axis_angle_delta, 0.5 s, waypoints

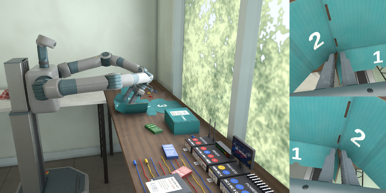R 608 -104 46, -55 -4 -84, 5 -100 2, 14. L 611 123 47, -54 5 -84, -7 -100 -2, 14. Base. Camera 388 -1771 655, 19 94 -30, 98 -20 -1

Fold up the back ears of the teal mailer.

right position: 8.2 0.3 6.3; rotation: 0.19 -0.97 -0.15 13.2; gripper: 7.0
left position: 8.2 -0.5 6.3; rotation: -0.22 -0.97 0.13 12.6; gripper: 7.0
base: 0.0 0.0 0.0
